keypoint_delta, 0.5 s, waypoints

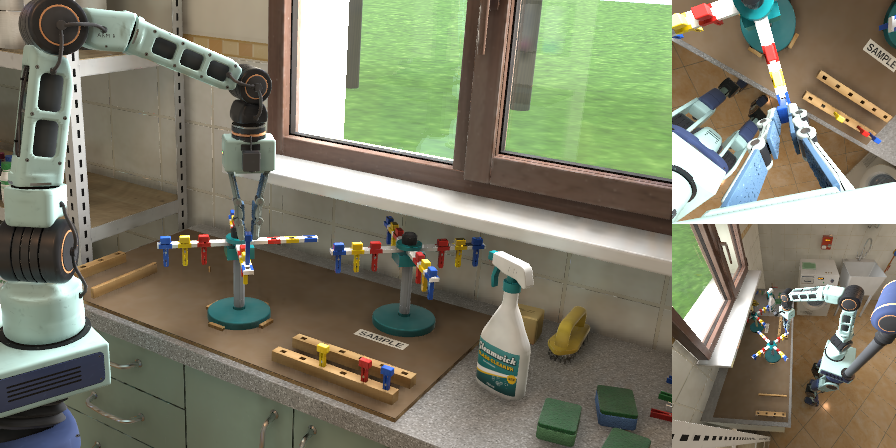R -151 523 1451, -1 100 0, 98 1 22, 13. Base. Camera 1695, 1 33 94, 100 -4 0

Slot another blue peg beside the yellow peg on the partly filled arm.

R500523498514500502489500497
